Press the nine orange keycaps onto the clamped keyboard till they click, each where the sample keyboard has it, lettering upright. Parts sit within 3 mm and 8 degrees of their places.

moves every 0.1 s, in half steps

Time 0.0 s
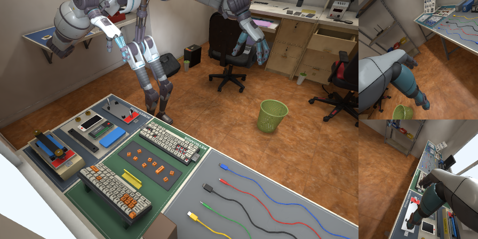C544 R422606477499600501577501436119t521486652i530630654m506630655e320619530 L584608471500600500423500564119t521514652i530370654m506370654e580585599

hold
B502501498
B507504494
B514507487
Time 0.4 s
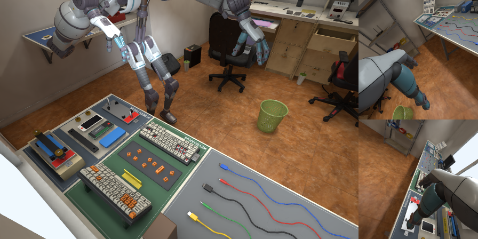C544 R421606477500600501576500435119t521486652i530630654m506630655e320619531 L584608469501600499424501565119t521514652i530370654m506370654e581585598

B521510480
B529514474
B535517469
B541519463
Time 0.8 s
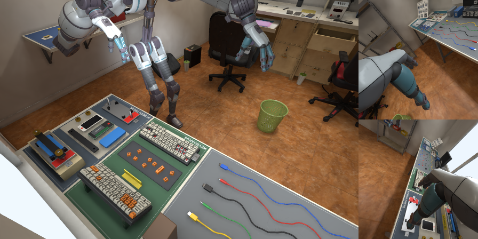C544 R424606474500600501570501429119t521486652i530630654m506630655e326619537 L585608453500600499430501571119t521514652i530370654m506370654e591585584

B546522458
B551524453
B555525450
B559526447
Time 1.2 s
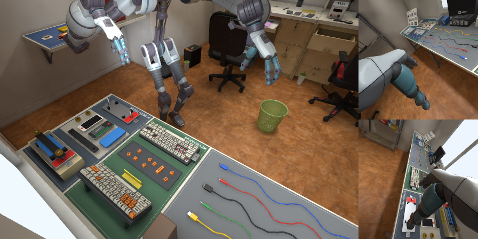C544 R426606471500600500559500419119t521486652i530630654m506630655e338619546 L582608426500600499441501581119t521514652i530370654m506370654e607585555

B562528444
B563529442
B564529442
B565529442
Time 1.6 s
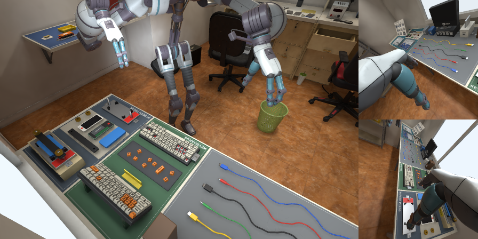C544 R428606465500600501544500410119t521486652i530630654m506630655e355619555 L574608394500600500456500590119t521514652i530370654m506370654e621585518

B564528442
B562528443
B560527446
B558526448
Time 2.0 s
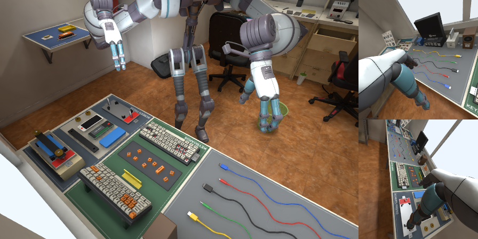C544 R429606459500600501528501404119t521486652i530630654m506630655e372619561 L561608364500600500472500596119t521514652i530370654m506370654e628585478

B554524451
B549523455
B543521461
B537518466
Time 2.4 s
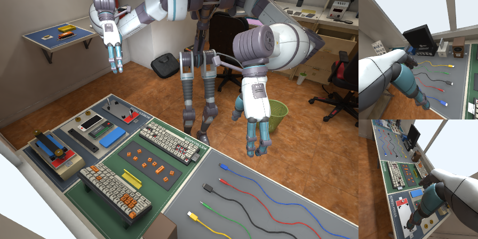C544 R430606455500600501517501401119t521486652i530630654m506630655e387619563 L549609345500600500484500599119t521514652i530370654m506370654e629585446

B532515471
B525512476
B518509483
B511506490
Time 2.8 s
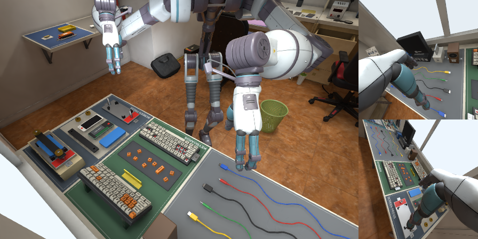C544 R429606453500600501509501400119t521486652i530630654m506630655e395619564 L540609334500600500491500600119t521514652i530370654m506370654e627585429

B505502496
hold
hold
hold
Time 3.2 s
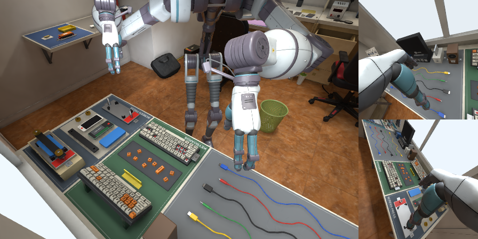C544 R429606453500600501508501400119t521486652i530630654m506630655e395619563 L539608334500600499492501600119t521514652i530370654m506370654e627585427

hold
hold
hold
hold
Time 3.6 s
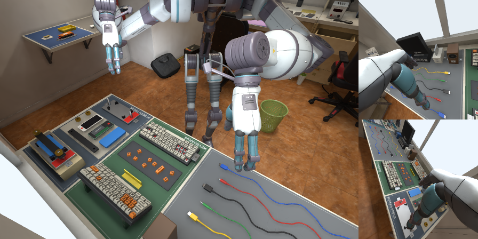C544 R429606453500600501508501400119t521486652i530630654m506630655e395619563 L539608334500600500492500600119t521514652i530370654m506370654e627585427

hold
hold
hold
Ri499500500m500492500
Ri496500500m500468494
